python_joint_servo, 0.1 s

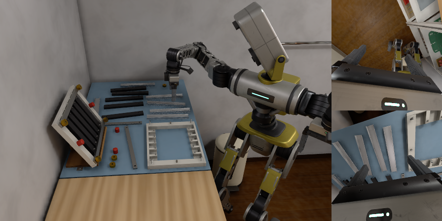R joints 84 124 -64 136 -73 103 -121, 172 -430 144, -1 -3 -100, 70 71 -2, 110. L joints 125 75 -91 124 117 -111 50, 300 300 222, 0 0 -100, -7 -100 0, 110. Torso joints 327. Base. Camera 1129 361 818, -64 -56 -53, -66 75 0
right.servo_j([1.467, 2.173, -1.109, 2.382, -1.276, 1.795, -2.108])
right.gripper.move(0.110)
left.servo_j([2.182, 1.306, -1.585, 2.159, 2.045, -1.944, 0.877])
left.gripper.move(0.110)
torso.move(0.327)
base.move(0.000, 0.000, 0.000)

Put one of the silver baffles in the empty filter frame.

right.servo_j([1.520, 2.185, -1.161, 2.394, -1.283, 1.798, -2.086])
left.servo_j([2.183, 1.306, -1.585, 2.159, 2.045, -1.945, 0.877])
